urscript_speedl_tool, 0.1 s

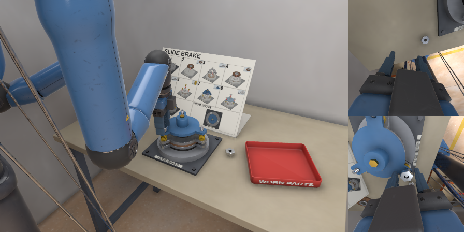R -58 467 703, 0 100 0, -28 0 -96, 45. L -250 454 788, 0 100 0, 48 0 -88, 58. Base. Camera 586, -2 52 85, 100 4 0

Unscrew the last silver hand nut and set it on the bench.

speedl(in_tool([-0.001, -0.002, -0.003, 0.00, 0.01, 1.69]), a=5) # right
rq_move(240) # right
speedl(in_tool([0.000, 0.000, 0.000, 0.00, 0.00, 0.00]), a=5) # left
rq_move(97) # left
set_base([0.000, 0.000, 0.00])
